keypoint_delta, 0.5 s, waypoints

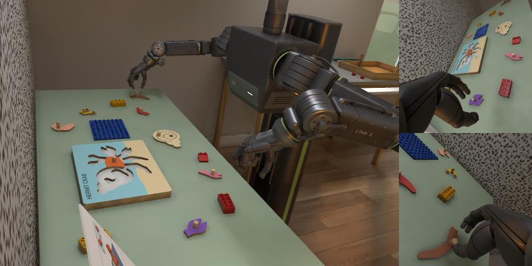R -233 515 1541, -1 100 0, -90 -1 -43, 29, tips 13 19 104, 20 60 105, 5 60 105, -8 34 56, -18 33 50. L 171 390 662, 0 100 0, 94 0 -35, 35, tips 13 -16 105, 20 -63 105, 5 -63 105, -8 -34 55, -18 -33 49. Base. Camera 573, 5 42 90, 99 -12 0

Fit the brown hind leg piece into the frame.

R502534502487500495511500506t500507500i500493500m500493500r500500499l500500500 L500500500496500502504500499t500500500i500500500m500501500r500500500l500500500
